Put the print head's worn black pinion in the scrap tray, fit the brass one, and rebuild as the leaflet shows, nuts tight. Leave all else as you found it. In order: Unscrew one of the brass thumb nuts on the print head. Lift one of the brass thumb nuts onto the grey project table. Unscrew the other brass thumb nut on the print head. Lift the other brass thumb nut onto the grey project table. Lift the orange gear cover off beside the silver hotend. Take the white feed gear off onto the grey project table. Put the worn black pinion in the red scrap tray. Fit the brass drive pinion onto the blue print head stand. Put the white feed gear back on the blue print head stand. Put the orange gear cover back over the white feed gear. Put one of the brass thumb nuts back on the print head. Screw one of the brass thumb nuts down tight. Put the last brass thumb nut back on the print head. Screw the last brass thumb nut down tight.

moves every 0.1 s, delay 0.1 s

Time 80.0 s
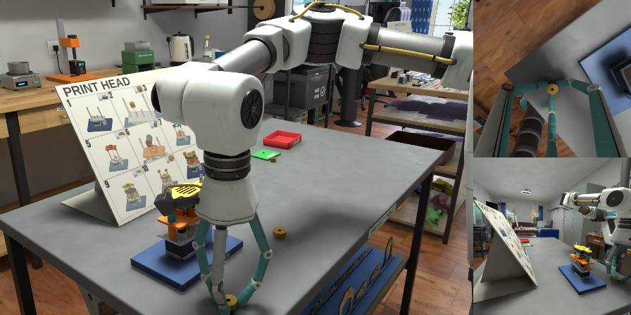C520 R497605374500600500521500598019t500485698i514508699m485508699e537516452

hold
Rt500507498i490495497m511494496
R501499500t500499500i500499500m501500500
R501496500i501500500m499500500
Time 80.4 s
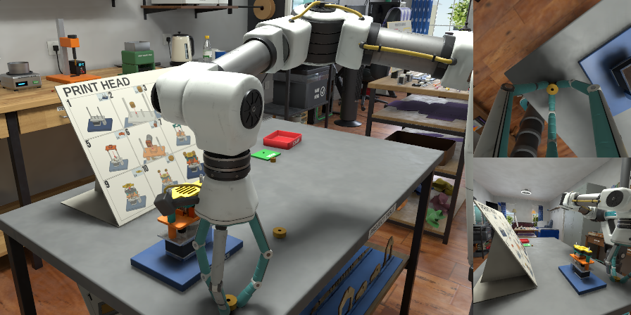C520 R497605374500600500521500598021t500484698i515509699m485508699e537516452

R501490500t500499500i502500500m499501500
R500475499500501500500t500499500i502501500m499501500
R500457501500504500500t500498500m498501500
R496440507500515501500t500491500i507504500m493504500
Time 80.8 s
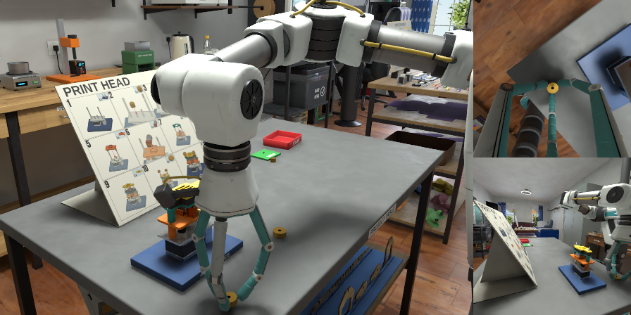C520 R497598374500600500522500597025t500482699i517510699m483509700e538513452

R492429516500528500500t500485501i511507500m488507500
R486426526500546500500t500482501i515509500m485509500
R481431534500560500500t500482501i516509500m485509500
R478446539500568500500t500482500i516509500m485509500
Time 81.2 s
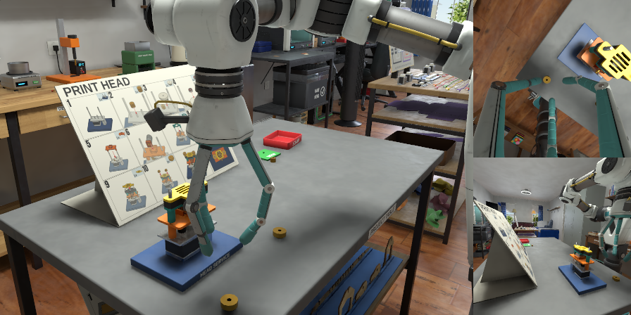C520 R493575382500600500563500578064t500461700i533519699m467519700e543500455

R477463541500572500500t500482500i516509500m485509500e517473510
R477481542500573500500t500483500i515509500m485509500e514480509
R477493542501573500500t500486500i513507500m487508500
R478502541501570500500
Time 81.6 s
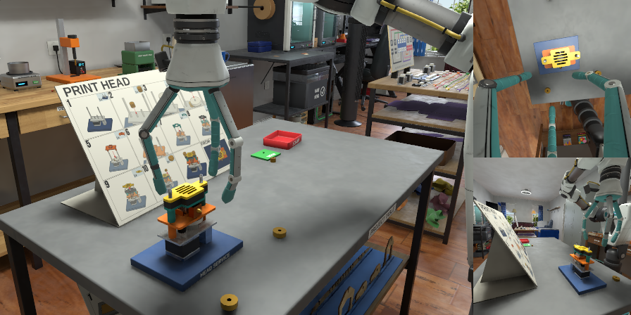C520 R485566396500600500600500504108t500439700i552530700m448530700e548492459

R480508537500564500500
R485508528500548501500
R491505518500531501500
R496501507501516500500
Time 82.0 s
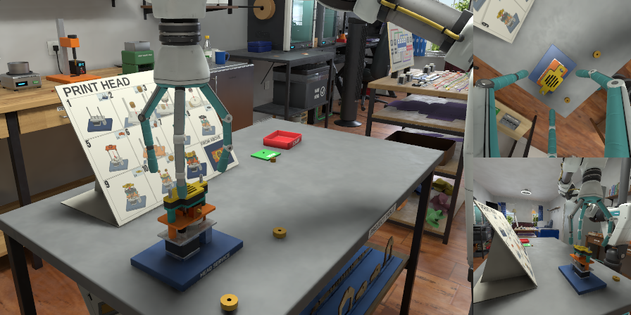C520 R479568407500600500584500446116t500436700i556532700m444532700e550492461

hold
hold
hold
R500499499
